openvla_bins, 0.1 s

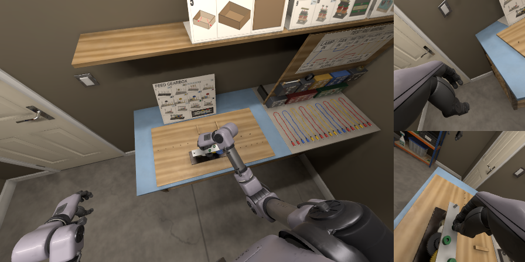R 42 104 784, -2 47 88, -100 -1 -1, 0, tips 15 40 124, 21 49 125, 5 49 124, -12 41 61, -27 39 55. L -477 322 583, 0 47 88, 49 77 -41, 44, tips 15 -18 124, 23 -76 126, 5 -76 125, -13 -76 122, -34 -77 109. Base. Head -29 62. Camera 872, 0 -47 -88

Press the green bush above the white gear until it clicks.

128 127 126 128 128 128 0 129 131 126 128 126 127 128 126 127 128 128 127 128 128 127 128 128 128 128 128 128 117 128 128 128 128 128 128 128 128 128 128 128 128 128 128 128 128 128 128 128 128
